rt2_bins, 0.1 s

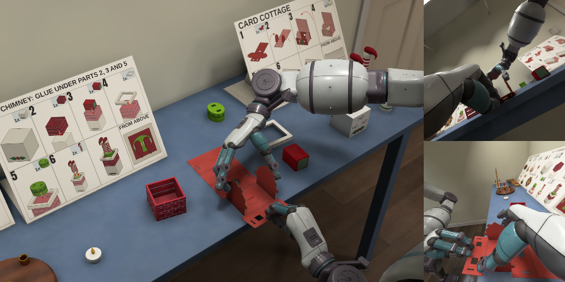R 707 -37 71, -64 20 -74, 26 97 4, 119, tips 31 -6 153, 33 151 143, 6 121 155. L 602 -33 23, 87 -5 -50, -50 2 -87, 0, tips 22 -47 153, 30 -63 155, 6 -64 154. Base. Camera -2 645 1021, 60 -47 -64, -61 -79 0

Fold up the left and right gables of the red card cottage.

0 128 128 128 128 128 128 0 128 128 128 128 128 128 128 128 128 130 128 131 128 142 128 255 128 128 128 128 128 128 128 128 128 128 128 128
